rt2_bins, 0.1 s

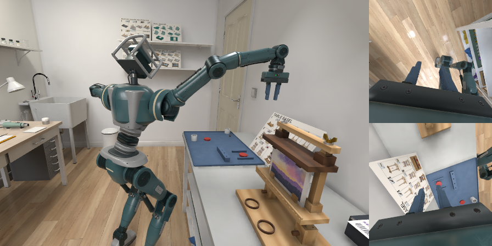R 298 -678 400, 0 1 -100, -55 83 1, 30. L 329 333 166, -1 0 -100, 0 -100 0, 46. Base. Camera -687 -835 514, 80 54 -28, 57 -82 3

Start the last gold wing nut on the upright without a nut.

0 128 128 128 128 128 128 185 128 128 128 128 128 128 149 140 138 132
